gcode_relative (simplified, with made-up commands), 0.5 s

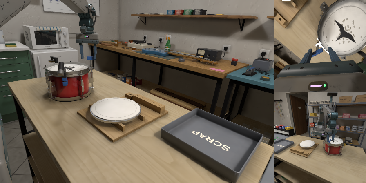R 589 387 197, 0 0 -100, -86 51 0, 56. Base. Camera 198 -491 381, 60 70 -37, 77 -63 6

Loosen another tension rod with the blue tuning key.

G91 G1 X8.2 Y-5.1 Z-3.6 A0.0 B0.2 C-2.7 S55.8
